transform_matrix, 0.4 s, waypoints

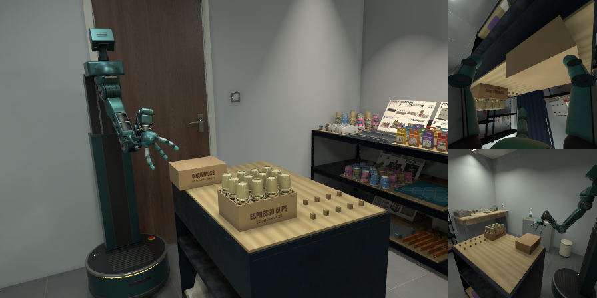R 550 130 166, 37 45 -81, -28 89 37, 148, tips 0 -84 152, 73 42 153, -73 42 153. Base. Camera 2027 -385 534, -84 49 -22, 51 86 -5
matrix: -0.885 -0.283 0.370 0.550 -0.094 0.887 0.452 0.130 -0.456 0.366 -0.812 0.166; gripper: 0.148; thumb: 0.000 -0.084 0.152; index: 0.073 0.042 0.153; middle: -0.073 0.042 0.153
base: 0.000 0.000 0.000

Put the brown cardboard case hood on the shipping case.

matrix: -0.957 -0.183 0.226 0.549 0.051 0.660 0.750 0.129 -0.286 0.729 -0.622 0.135
